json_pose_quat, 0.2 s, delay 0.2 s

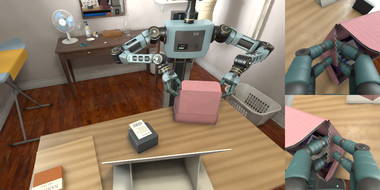R 467 -126 958, 59 42 -69, 36 -90 -24, 0, tips 19 -6 131, 19 7 130, -19 7 130, -19 -6 130. L 496 110 958, 46 -55 -69, -57 -78 24, 0, tips 19 8 130, 19 -6 130, -19 -6 130, -19 7 131. Base. Camera 1234 -330 1520, -80 1 -60, 2 100 -2
{"right": {"position": [0.467, -0.126, 0.958], "rotation": [0.183, -0.910, -0.127, -0.350], "gripper": 0.000, "thumb": [0.019, -0.006, 0.131], "index": [0.019, 0.007, 0.130], "middle": [-0.019, 0.007, 0.130], "ring": [-0.019, -0.006, 0.130]}, "left": {"position": [0.496, 0.110, 0.958], "rotation": [0.225, 0.888, -0.241, 0.322], "gripper": 0.000, "thumb": [0.019, 0.008, 0.130], "index": [0.019, -0.006, 0.130], "middle": [-0.019, -0.006, 0.130], "ring": [-0.019, 0.007, 0.131]}, "base": [0.000, 0.000, 0.000]}

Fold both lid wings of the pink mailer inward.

{"right": {"position": [0.468, -0.114, 0.957], "rotation": [0.185, -0.906, -0.002, -0.382], "thumb": [0.019, 0.015, 0.118], "index": [0.019, -0.022, 0.112], "middle": [-0.019, -0.022, 0.111], "ring": [-0.019, 0.023, 0.110]}, "left": {"position": [0.494, 0.100, 0.958], "rotation": [0.230, 0.899, -0.111, 0.356], "thumb": [0.019, -0.011, 0.120], "index": [0.019, 0.020, 0.113], "middle": [-0.019, 0.023, 0.110], "ring": [-0.019, -0.023, 0.110]}}
